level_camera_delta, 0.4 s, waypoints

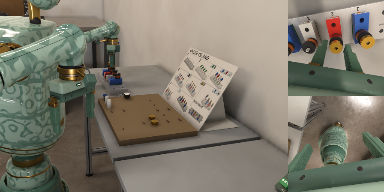R -177 339 728, 0 100 0, -55 0 -83, 110. L -175 429 1726, 0 100 0, 8 0 100, 36. Base. Camera 520, 1 34 94, 100 -3 0

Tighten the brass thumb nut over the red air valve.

R500500500 L501500500500395500500 B500500500
